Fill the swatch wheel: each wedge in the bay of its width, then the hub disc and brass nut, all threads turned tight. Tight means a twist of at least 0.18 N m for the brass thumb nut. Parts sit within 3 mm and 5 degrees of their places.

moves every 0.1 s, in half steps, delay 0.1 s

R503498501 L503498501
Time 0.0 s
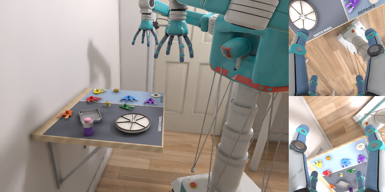C522 R503530534500600500522500403126t500427623i572500623m500572623r428500623e553488586 L530530431499600500478500598126t500573623i573500623m500427623r427500623e562490368

B504500503
B515500509
R497498499 L497498499 B529501519
B541501528
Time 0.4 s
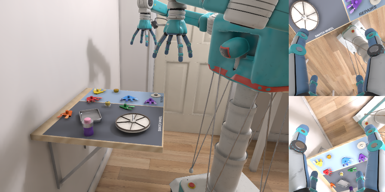C522 R499530531499600499524500403126t500427623i572500623m500572623r428500623e549488585 L527529429499600500477500597126t500573623i573500623m500427623r427500623e559490366

R493500495 L493502495 B550501533
B557502537
R499498498 L502498499 B559504535
B557504530
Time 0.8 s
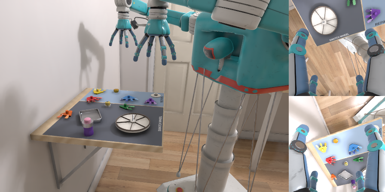C522 R469530511500600500534500406126t500427623i572500623m500572623r428500623e516488571 L509530412499600500466500594126t500573623i573500623m500427623r427500623e549490355

B550505522
B540506511
R510494506 L507494505 B527507499
B513508485
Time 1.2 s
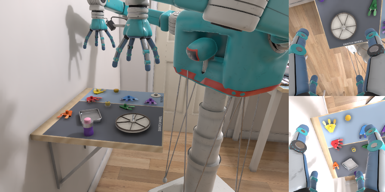C522 R444531488500600500545500411126t500427623i572500623m500572623r428500623e482488553 L495530395500600500456500590126t500573623i573500623m500427623r427500623e542490342

hold
hold
hold
hold
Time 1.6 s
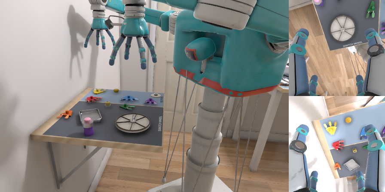C522 R446530493500600500542500409126t500427623i572500623m500572623r428500623e483488554 L493529398499600500459500591126t500573623i573500623m500427623r427500623e536490342

hold
hold
R503496501 L503496501
hold
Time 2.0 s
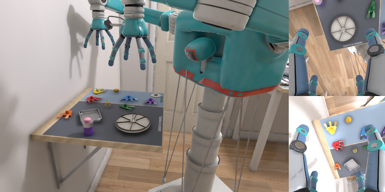C522 R445530493500600500542500409126t500427623i572500623m500572623r428500623e483488554 L493530398499600500459500591126t500573623i573500623m500427623r427500623e536490342

hold
R501506502t500503500i497500500m500497500r503500500 L518498488 B500500500
R501514502t500512500i489500500m500489500r511500500 L539496472
R503520501i488500500m500488500r512500500 L557496455
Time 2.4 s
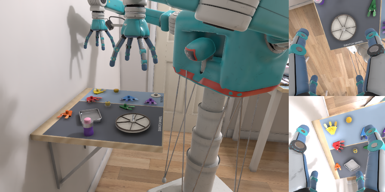C522 R445532493500600500542500409126t500429623i571500624m500571624r429500624e484488555 L495530396499600500459500591126t500573623i573500623m500427623r427500623e537490341

R497526499t500510499i489500499m500489499r511500499 L566498446
R496532500t500507499i490500499m500490499r510500499 L574498436
R496534502t500506500i489500500m500489500r511500500 L584496433
R497538504t500505500i488500500m500488500r512500500 L589496430
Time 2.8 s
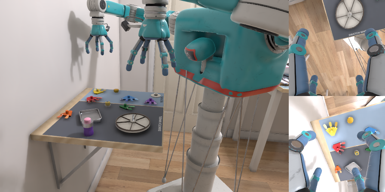C522 R444538493500600500542500409100t500443623i556500623m500556623r444500623e483490555 L510530383499600500459500591126t500573623i573500623m500427623r427500623e548491327

R496544502t500505500i488500500m500488500r512500500 L589498429
R494548501500498500500t500507500i488500500m500488500r512500500 L580498433
R494550501t500508500i488500500m500488500r512500500 L571496443
R495552503t500509500i488500500m500488500r512500500 L557496455
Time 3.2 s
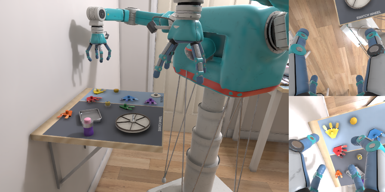C522 R443549493500600500542500409079t500450623i542500623m500542623r458500623e482494555 L528530368499600500459500591126t500573623i573500623m500427623r427500623e568491313

R495552503t500509500i488500500m500488500r512500500 L542498468
R493552504t500511500i488500500m500488500r512500500 L521498484
R492552502t500512500i488500500m500488500r512500500
R494550501t500512500i488500500m500488500r512500500
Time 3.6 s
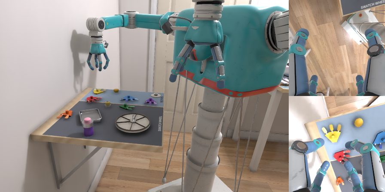C522 R441561494500600500542500409054t500462623i529500623m500529623r471500623e482499554 L535530362499600500459500591126t500573623i573500623m500427623r427500623e580490308

R495546503t500512500i494500500m500494500r506500500
R496542502t500512500i494500500m500494500r506500500
R496538502498498501500t500511500 L503498501
R496530502t500508497i485500494m500485494r515500494
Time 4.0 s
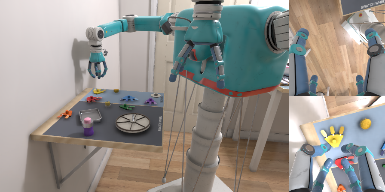C522 R440572494500600500543500410030t500476623i520500623m500520623r480500623e481504553 L535530362499600500459500591126t500573623i573500623m500427623r427500623e580490308

R496526502t500502500i498500500m500498500r502500500
R498520501t500507497i490500495m500490495r510500495
R500516500t500515493i482500489m500482489r518500489
Rt500500501i501500500m500501500r499500500
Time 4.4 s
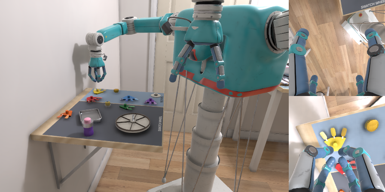C522 R439577494500600499543500410013t500484621i511500620m500511620r489500620e481508552 L535530362499600500459500591126t500573623i573500623m500427623r427500623e580490308

R501500502i510500504m500510504r490500504
Ri511500505r489500505
Rm500507503
hold
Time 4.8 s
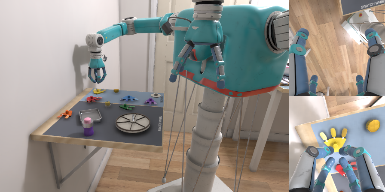C522 R439578494500600499543500410020t500483623i516500622m500516622r484500622e480508552 L535530362499600500459500591126t500573623i573500623m500427623r427500623e580490308

hold
R501494502 L503496501
L503494501
R503494501
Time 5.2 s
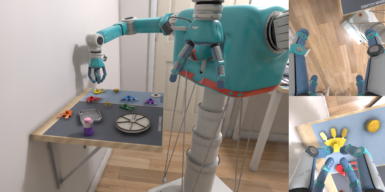C522 R439578494500600499543500410022t500482623i517500623m500518623r483500623e480508552 L535530362499600500459500591126t500573623i573500623m500427623r427500623e581490308

L500496500502500499500
hold
L503498501
R500506500
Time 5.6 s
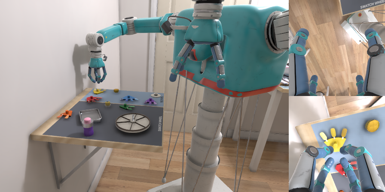C522 R439578494500600499543500410022t500482623i517500623m500518623r483500623e481508552 L535529362500600500459500591126t500573623i573500623m500427623r427500623e581490308

R498522501
R496538500
R496544497
R500540500
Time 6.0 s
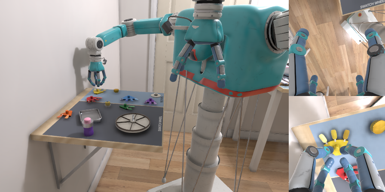C522 R438584494500600500543500410022t500482623i517500623m500518623r483500623e480510551 L535529362500600500459500591126t500573623i573500623m500427623r427500623e581490308

R501530502
R501518502
hold
hold
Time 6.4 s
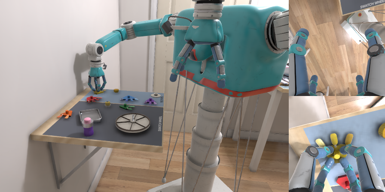C522 R438590494500600500543500410022t500482623i517500623m500518623r483500623e480514550 L535529362500600500459500591126t500573623i573500623m500427623r427500623e581490308

hold
Rt500505500i496500500m500495500r504500500
hold
Rt500505500i496500500m500495500r504500500
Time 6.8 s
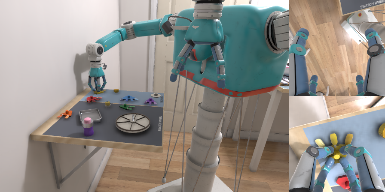C522 R438590494500600500543500410018t500484623i516500623m500516623r484500623e480514550 L535529362500600500459500591126t500573623i573500623m500427623r427500623e581490308

Rt500505500i495500500m500495500r505500500
Rt500505500m500495500
Rt500505500i495500500m500495500r505500500
Rt500501500i498500500m500498499r501500500
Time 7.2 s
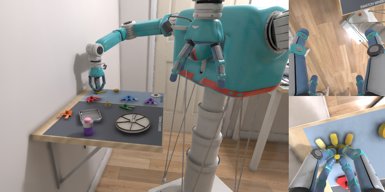C522 R438590494500600500543500410009t500489624i512500623m500512624r488500623e480514550 L535529362500600500459500591126t500573623i573500623m500427623r427500623e581490308

Rt500505497i493500496m500492495r507500496
Rt500509494i487500492m500486491r513500492
Rt500512492i484500489m500482489r517500489
R500488500t500511493i485500491m500483490r516500491
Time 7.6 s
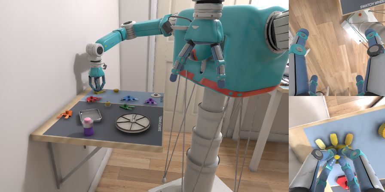C522 R438590494500600500543500410007t500490623i510500623m500511623r490500623e480514550 L535529362500600500459500591126t500573623i573500623m500427623r427500623e581490308

R500470500
R503450496e496468502
R508436493502496499500e496462502
R520436473500490500500e496474497
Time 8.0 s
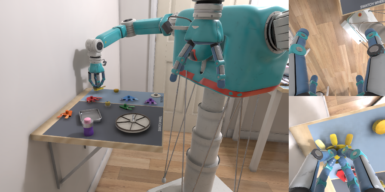C522 R438583494500600500544500410006t500491622i510500622m500511623r490500623e480511551 L535529362500600500459500591126t500573623i573500623m500427623r427500623e581490308

R538450445500484500500
R554470420500482500500
R562488409500482500500
R564496405500482500500
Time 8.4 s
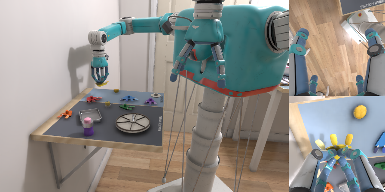C522 R447574480500600500554500416006t500491622i510500622m500511623r490500623e477508547 L535529362500600500459500591126t500573623i573500623m500427623r427500623e581490308

R566496404500482500500
R566496404500482500500
R564498405500480500500
R564498405499480498500
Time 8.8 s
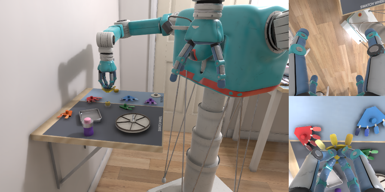C522 R461574459500600500565500424006t500491622i510500622m500511623r490500623e471512533 L535529362500600500459500591126t500573623i573500623m500427623r427500623e581490308

R566498404499482498500
R564498405500482500500e492508402
R564498405498482501500
R564496408498482501500
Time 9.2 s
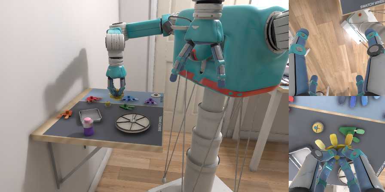C522 R474574437500600500575500434006t500491622i510500622m500511623r490500623e468515513 L535529362500600500459500591126t500573623i573500623m500427623r427500623e581490308

R560498414500482500500
R550500429500486500500
R537506450500490500500
R523506471
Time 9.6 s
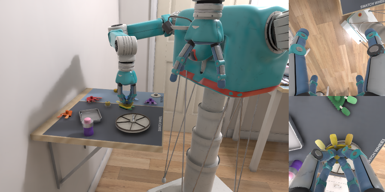C522 R486575420500600501583501444006t500491622i510500622m500511623r490500623e470517492 L535529362500600500459500591126t500573623i573500623m500427623r427500623e581490308

R509502488
hold
hold
hold
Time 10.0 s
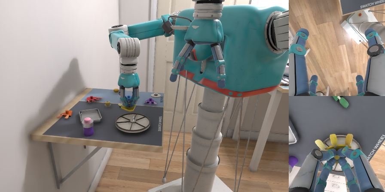C522 R487576417500600501583501445006t500491622i510500622m500511623r490500623e472518488 L535529362500600500459500591126t500573623i573500623m500427623r427500623e581490308

R502510504497500499500
R504522503496502500500
R504528503496502500500
R503526501496502500500
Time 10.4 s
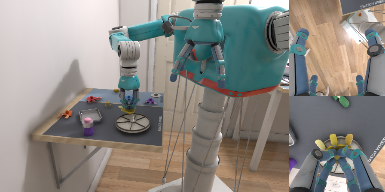C522 R488579417500600498583499444006t500491622i510500622m500511623r490500623e472520489 L535529362500600500459500591126t500573623i573500623m500427623r427500623e581490308

R503522501
R503518501
R501514502
R501508502
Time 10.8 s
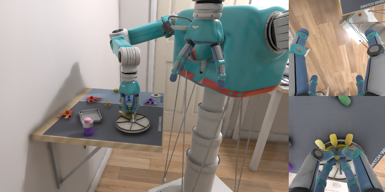C522 R488584418500600497583499444006t500491622i510500622m500511623r490500623e472523490 L535529362500600500459500591126t500573623i573500623m500427623r427500623e581490308

R502502499
R502500499i486500492m499483490r516500490
hold
hold
